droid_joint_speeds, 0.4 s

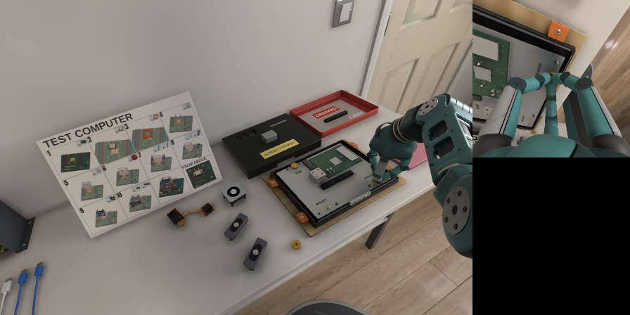R joints 2 -3 92 28 -60 132, 412 34 50, -1 -1 -100, -78 -62 1, 3, tips 0 -11 152, 8 5 151, -8 5 151. Torso joints 829. Base. Camera -113 183 559, 65 36 -67, 37 -92 -13

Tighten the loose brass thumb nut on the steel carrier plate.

[-0.19, -0.10, 0.21, -0.71, 0.23, 1.23, 0.94, 0.000, 0.000, 0.000, 0.000, 0.000, 0.000, -0.001, 0.002, 0.003, 0.000, 0.000, 0.000, 0.000]
